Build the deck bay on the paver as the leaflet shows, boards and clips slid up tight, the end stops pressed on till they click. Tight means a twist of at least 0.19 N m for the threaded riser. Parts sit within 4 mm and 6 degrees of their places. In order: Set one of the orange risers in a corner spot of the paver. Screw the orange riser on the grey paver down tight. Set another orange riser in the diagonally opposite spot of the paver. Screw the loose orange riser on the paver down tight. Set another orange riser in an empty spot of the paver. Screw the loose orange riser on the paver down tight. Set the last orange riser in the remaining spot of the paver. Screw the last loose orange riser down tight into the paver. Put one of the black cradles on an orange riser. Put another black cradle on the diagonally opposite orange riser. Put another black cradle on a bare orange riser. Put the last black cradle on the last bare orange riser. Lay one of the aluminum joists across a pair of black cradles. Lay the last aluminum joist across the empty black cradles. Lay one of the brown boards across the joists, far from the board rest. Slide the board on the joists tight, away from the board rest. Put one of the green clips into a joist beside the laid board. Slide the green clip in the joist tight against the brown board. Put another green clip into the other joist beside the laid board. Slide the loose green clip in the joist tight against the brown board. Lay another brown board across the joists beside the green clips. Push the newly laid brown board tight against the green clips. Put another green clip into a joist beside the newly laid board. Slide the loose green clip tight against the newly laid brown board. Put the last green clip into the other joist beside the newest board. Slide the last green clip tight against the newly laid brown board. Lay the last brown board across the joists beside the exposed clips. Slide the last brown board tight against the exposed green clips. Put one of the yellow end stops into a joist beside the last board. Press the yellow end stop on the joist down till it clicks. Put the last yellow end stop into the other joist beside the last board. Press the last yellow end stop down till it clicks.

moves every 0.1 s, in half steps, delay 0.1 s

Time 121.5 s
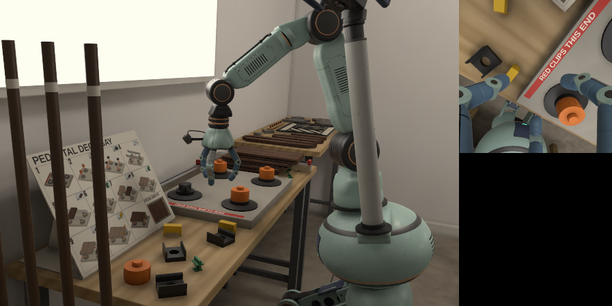C513 R487591550500600501514499599072t500456647i538521646m462522646e555480566

R443516389497424501500
R445518390497424501500
R444518387497424501500
R443518386499422502500
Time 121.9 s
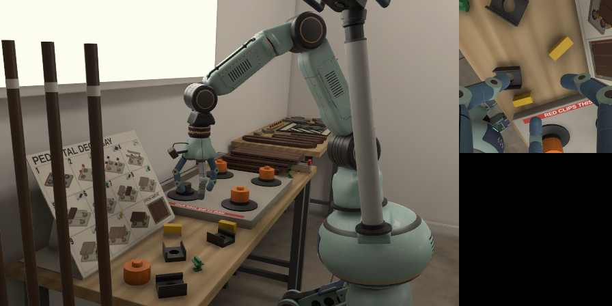C513 R475594525500600500457500590072t500456647i538522646m462522646e541488555

R445516390499424502500
R443516389497424501500
R444516391497426501500
R446516392499426502500
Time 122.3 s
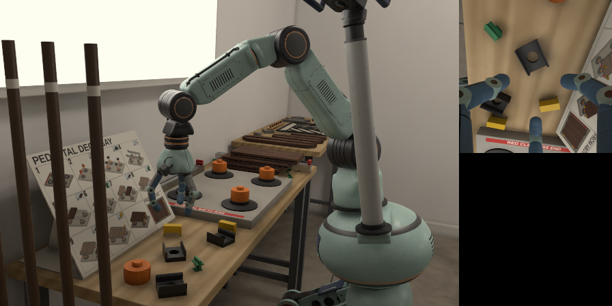C513 R463597501500600500415500552072t500456647i538522646m462522646e529500541

R449518396499428502500
R455518410499438502500
R462518426499450502500
R473520445497462501500
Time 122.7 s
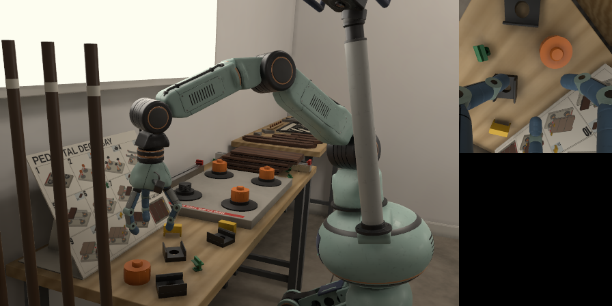C513 R453601479500600501400500504072t500456647i538522646m462522646e520518527

R480522460497472501500
R488528476500484500500
R495532488500492500500
R497522496
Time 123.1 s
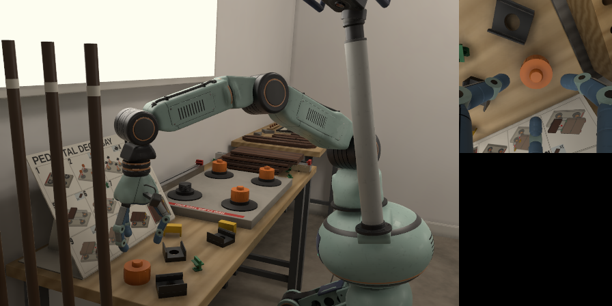C513 R449606472501600500401501486072t500456647i538522646m462522646e518527522

R497506501499500502500
hold
hold
R505520498
